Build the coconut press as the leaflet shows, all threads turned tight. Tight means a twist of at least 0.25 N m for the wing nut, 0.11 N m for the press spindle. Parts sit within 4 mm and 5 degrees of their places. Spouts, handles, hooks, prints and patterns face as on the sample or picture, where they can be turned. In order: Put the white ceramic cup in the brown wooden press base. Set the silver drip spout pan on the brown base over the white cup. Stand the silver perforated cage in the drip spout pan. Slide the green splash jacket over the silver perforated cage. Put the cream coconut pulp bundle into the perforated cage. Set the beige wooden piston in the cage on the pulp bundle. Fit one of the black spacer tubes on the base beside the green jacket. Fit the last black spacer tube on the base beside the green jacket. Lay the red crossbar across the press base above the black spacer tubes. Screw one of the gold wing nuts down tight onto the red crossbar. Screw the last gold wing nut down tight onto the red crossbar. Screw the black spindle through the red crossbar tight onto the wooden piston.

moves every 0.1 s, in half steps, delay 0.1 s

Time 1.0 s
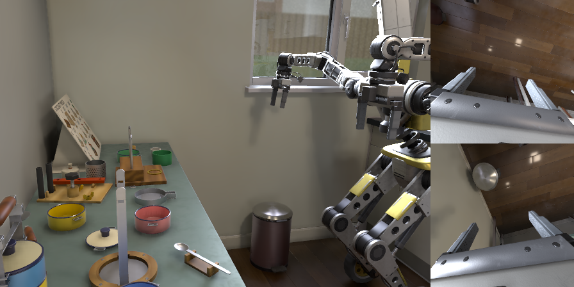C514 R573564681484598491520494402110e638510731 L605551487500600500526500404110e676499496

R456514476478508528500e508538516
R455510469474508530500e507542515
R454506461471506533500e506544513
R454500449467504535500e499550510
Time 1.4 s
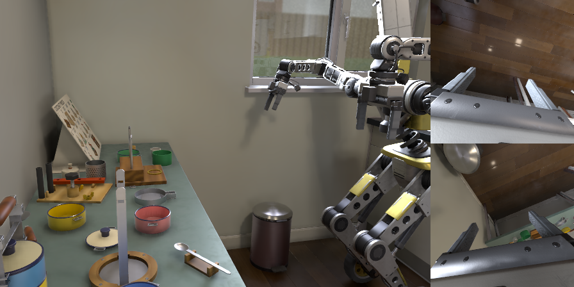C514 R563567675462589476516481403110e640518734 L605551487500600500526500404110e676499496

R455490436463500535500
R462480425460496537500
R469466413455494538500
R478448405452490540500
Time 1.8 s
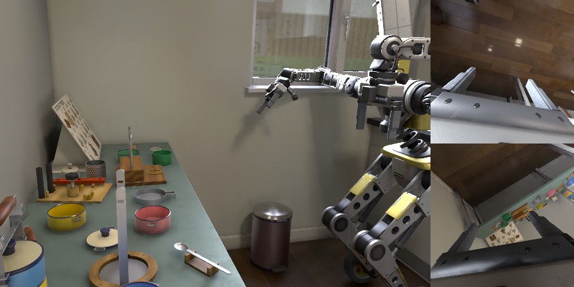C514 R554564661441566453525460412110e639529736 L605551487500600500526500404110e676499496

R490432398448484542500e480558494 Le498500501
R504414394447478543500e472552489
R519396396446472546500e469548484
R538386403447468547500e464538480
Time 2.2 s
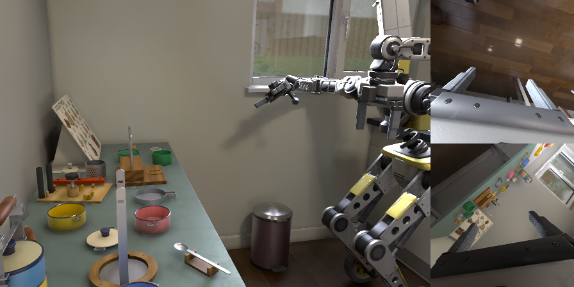C514 R553547638435522427552442437110e634542735 L605551487500600500526500404110e676499496

R555386415453464549500e462532477
R571392425463458550500
R581410437472454546500
R590430443481452545500e459498476
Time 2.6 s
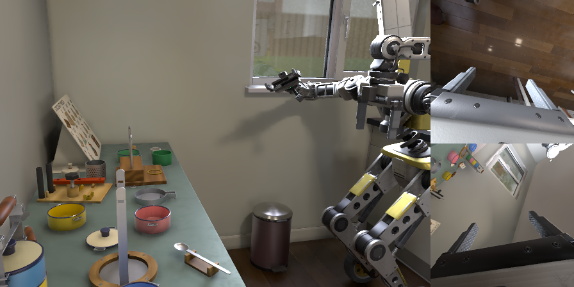C514 R566524620460476411584452475110e626550730 L605551487500600500526500404110e676498496

R600454449493450545500e460496473
R607480452503448543500e461494472
R610506457514446541500e462484474
R607532463524446542500e462482470
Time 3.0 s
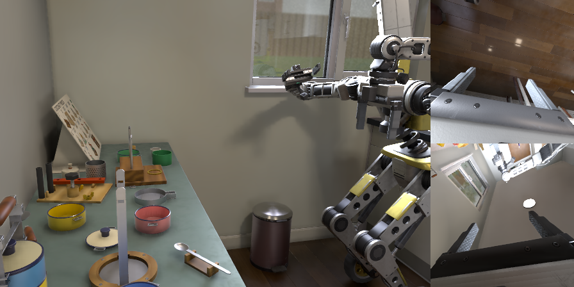C514 R588515608506467406598482513110e617549724 L605551487500600500526500404110e676499496

R596554473534450540500
R581574482542454537500
R564590493550460537500
R544598506557466538500
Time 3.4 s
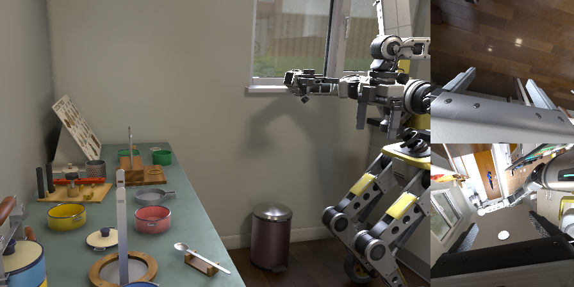C514 R606526603543495410590500543110e609543718 L605551487500600500526500404110e676498496

R521600518560474538500
R501598528561482537500
R483592537563490536500
R467582545561496537500
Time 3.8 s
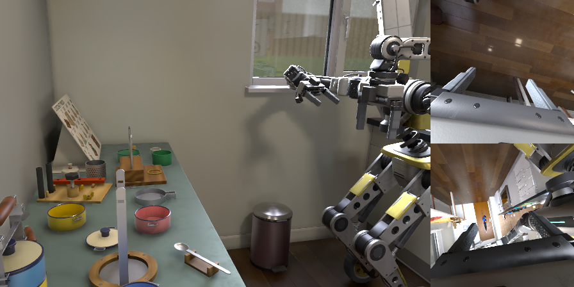C514 R611550607553551433579498561110e604535713 L605551487500600500526500404110e676498496

R453568549558500536500e491454482
R446552553555506534500
R441538553549510533500
R440528552544512532500
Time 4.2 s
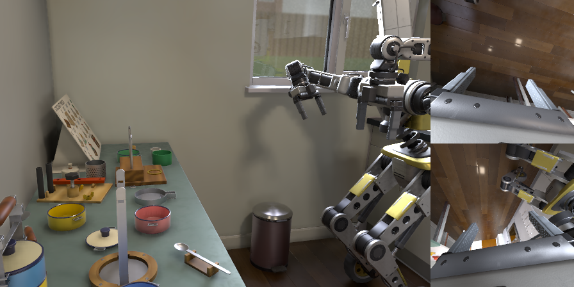C514 R601564619534586462581493558110e602526709 L605551486500600500526500404110e676499496

R444516550540512529500
R451506545536512527500e501466487
R456502539529512524500e503468489
R462498533524512520500
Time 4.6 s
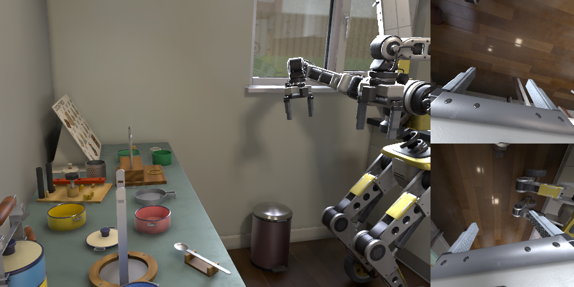C514 R589567629512598487588495548110e602519706 L605551487500600500526500404110e676499496

R469496526520510516500
R478496518513506513500
R487496513507504507500
hold
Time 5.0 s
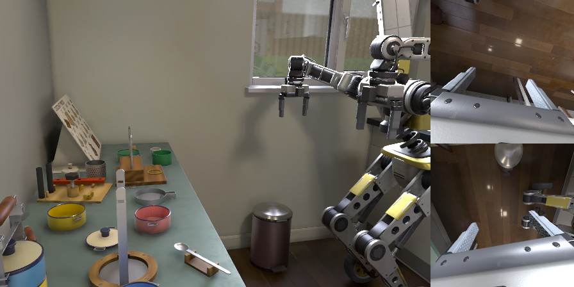C514 R583566634501600499591500542110e602516704 L605551487500600500526500404110e676499496

R498500501501500502500
hold
hold
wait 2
L501498497498502501500
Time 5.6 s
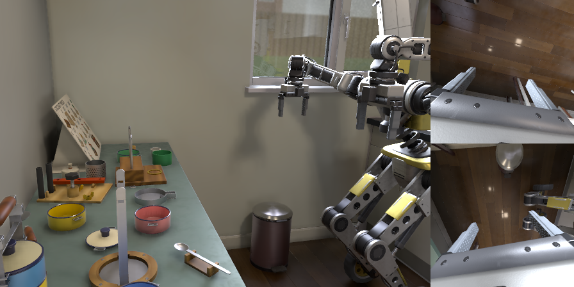C514 R583566635500600500591500541110e602515704 L605551487500600500526500404110e676499496

L498498494498504504500
L499496491497506507500
L500496488496510509500
L499494484493512511500e521496499
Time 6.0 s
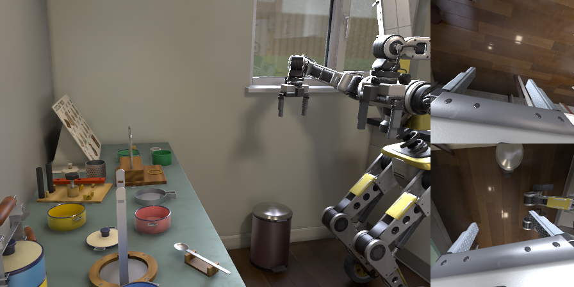C514 R583566635500600500591500541110e602515704 L604551485497600498523499403110e677499496

L498492482491514513500e524492501
L497490481491518515500e527496497
L498490478489522516500e533502496
L497488476486524518500e535504495
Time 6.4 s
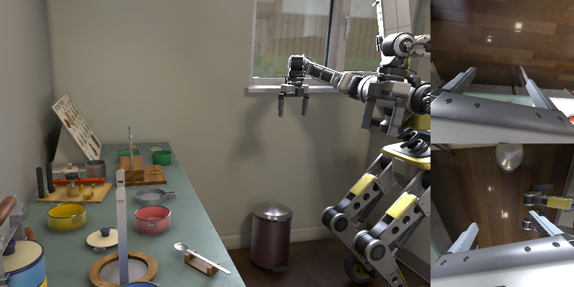C514 R583566635500600500591500541110e602515704 L604549481485599493511495401110e683498495

L495486477484526520500e537504495
R500498500 L493486478483528522500e540506496
L493484481482532523500e543510494
L491482482477536524500e545516493
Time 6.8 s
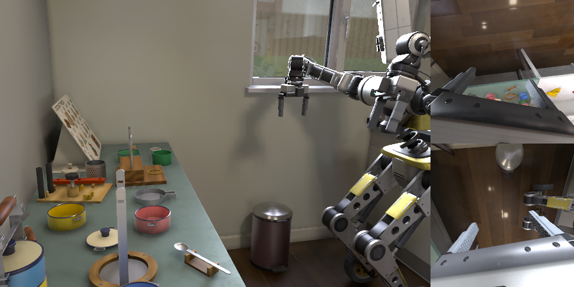C514 R583566635500600500591500541110e602515704 L603546476468594486492483402110e691499494

L489478486474538526500e545516496
L485474491470538528500e543516497
L481464493466538529500e541514498
L480452491459538528500e537508503
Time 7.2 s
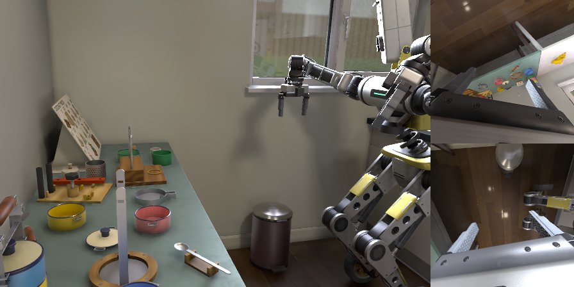C514 R583566635500600500591500541110e602515704 L600541473445581481471459414110e700503493

L484440489452536528500e539500509
L488426489444532528500e540494515
L494416490440530528500e542490518
L501410494437530528500e545492519
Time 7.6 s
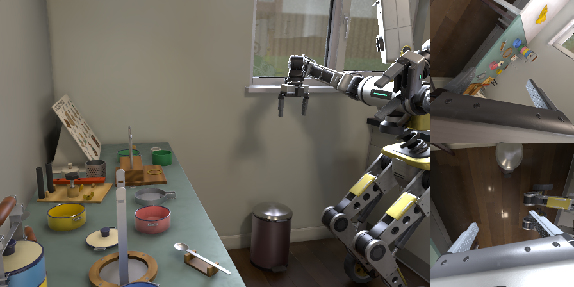C514 R583566635500600500591500541110e602515704 L597526471423557471464424446110e709503494

L510410501436530526500e548496520
L518414505437526528500e551504520
L521424508441522530500e549518514
L524440508449520532500e544532506
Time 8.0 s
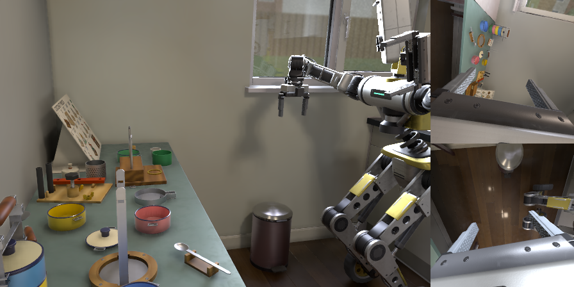C514 R583566635500600500591500541110e602515704 L599507472408524470477403495110e719503499

L520458513461520532500e536544496
L514474526468524532500e524554490
L506488543473530531500
L500498564473534529500e504562481
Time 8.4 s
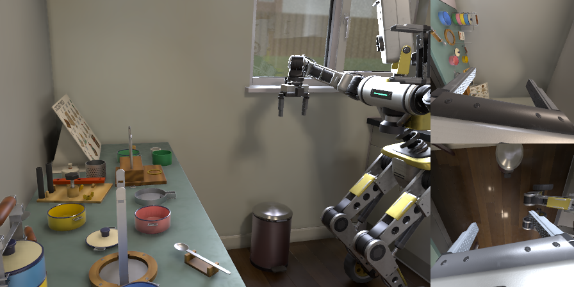C514 R583566635500600500591500541110e602515704 L603499476402493484503403525110e727512498

L498506584472540523500e496562479
L498516603470544519500e490558480
L501528622467550516500e486556481
L506536629465554512500e478548481
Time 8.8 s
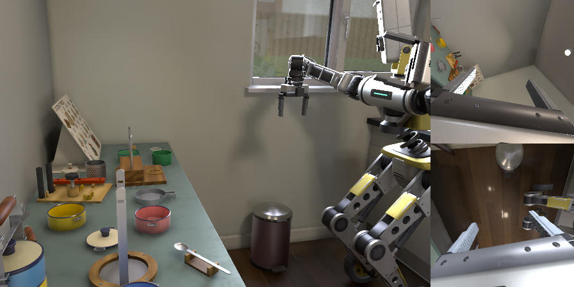C514 R583566635500600500591500541110e602515704 L603501496405476518529413540110e727525494

L512546632462554507500e472536482
L519560635462554503500e469534481
L526570630458554498500e465526482
L532580622455554496500e463520483
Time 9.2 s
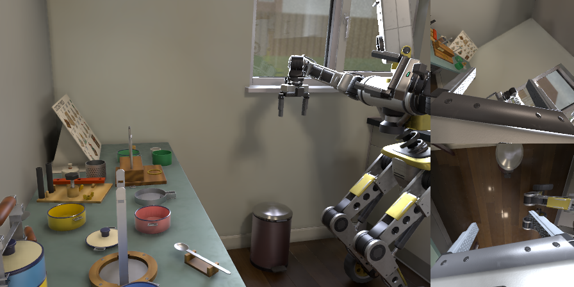C514 R583566635500600500591500541110e602515704 L607512525422482560552427546110e722534490

Re498504501 L538590609452552492500e463516486
L543596594451548490500e463510486
Re500494500 L547598574448544488500e464502487
L546606554445542485500e463500490
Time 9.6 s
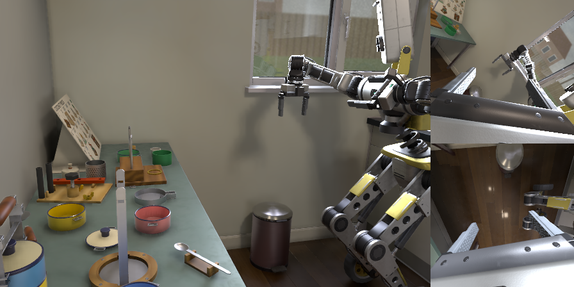C514 R583566635500600500591500541110e602516704 L616532547450513586566441547110e714537487

L545600533444536486500
L542600514444532486500
L538592497444528486500
L535584480444522486500e471488495
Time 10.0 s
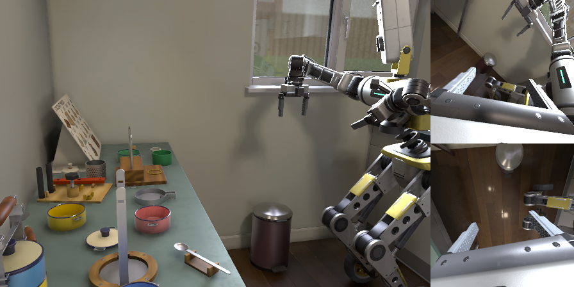C514 R583566635500600500591500541110e602515704 L626554553477553581573455551110e707537485

L529574467445516487500e477488498
Re502498499 L525564458448514488500e480476498
L520554449450510489500e484474501
L520548438443508489500e486466500
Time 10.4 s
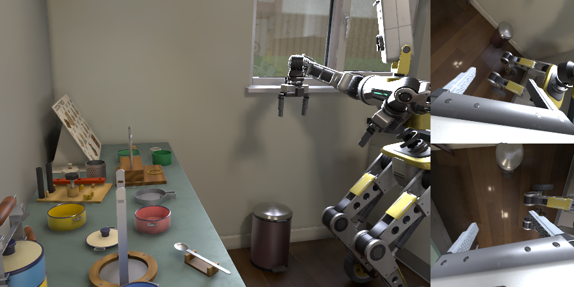C514 R583566635500600500591500541110e602515704 L631567548489578562576466556110e702534485

L518542432443506489500
L512526440455504493500
L510518449464502495500e489486502
L508510452467500497500e497482502
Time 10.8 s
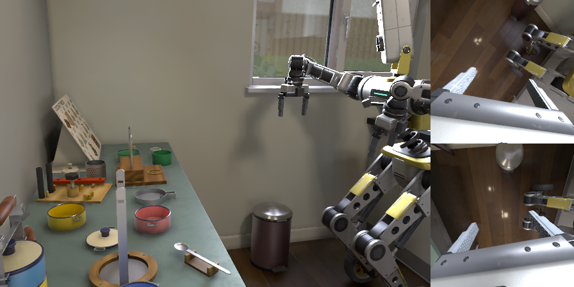C514 R583566635500600500591500541110e602515704 L634576534498597526577485562110e699529485

L505506459472500497500e496484500
L504504465476500496500e496484500
L503502472480498498500
L503500479486498500500
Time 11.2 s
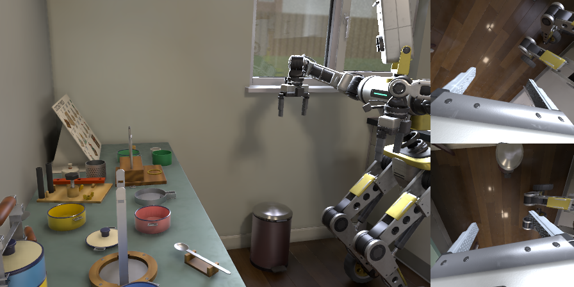C514 R583566635500600500591500541110e602515704 L635578526500600508577495564110e698526485

L501500487490500499500
L500500493
hold
hold
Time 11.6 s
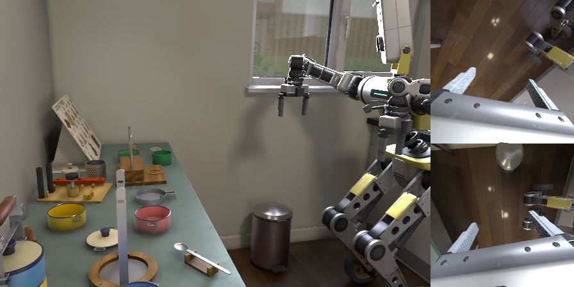C514 R583566635500600500591500541110e602515704 L636578522500600500576500564110e697525485

hold
B501500500
B505500499
B512500499
B519500498
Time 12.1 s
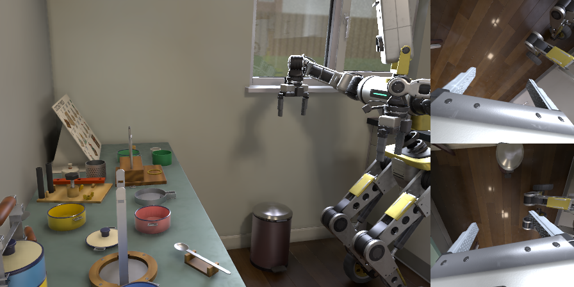C514 R581566635500600500591500541110e601515704 L634578522500600500577500564110e696525485

B526500497
B532500497
B538500496
B544500495
